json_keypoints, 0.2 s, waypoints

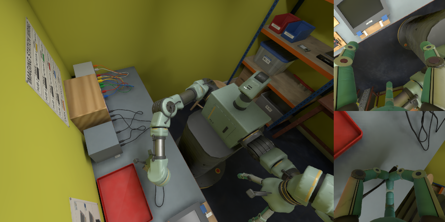R 506 -38 859, -11 -54 -83, -93 -25 28, 2, tips 0 -10 132, 6 4 130, -8 6 133. L 270 336 1125, 0 0 -100, 0 -100 0, 142, tips 0 82 147, 71 -41 147, -71 -41 147. Base. Camera 620 194 1714, -34 -45 -82, -87 49 9
{"right": {"points": [518.2, 27.0, 959.4, 515.8, -35.3, 856.2, 495.4, -40.7, 862.3], "thumb": [0.0, -9.6, 132.4], "index": [5.7, 3.6, 129.6], "middle": [-8.4, 6.4, 132.5]}, "left": {"points": [270.4, 335.8, 1245.1, 270.5, 254.9, 1125.1, 270.4, 417.0, 1125.2], "thumb": [0.0, 82.0, 146.6], "index": [71.1, -41.1, 146.5], "middle": [-71.1, -41.0, 146.5]}, "base": [0.0, 0.0, 0.000]}

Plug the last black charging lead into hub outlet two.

{"right": {"points": [497.8, -2.5, 998.7, 516.1, -65.6, 897.8, 500.1, -76.3, 903.5], "thumb": [0.0, -4.4, 129.4], "index": [3.0, 1.6, 128.6], "middle": [-2.9, 2.2, 128.5]}, "left": {"points": [270.4, 336.3, 1245.2, 270.1, 254.8, 1125.4, 270.1, 416.9, 1124.9]}, "base": [0.0, -0.3, 0.000]}
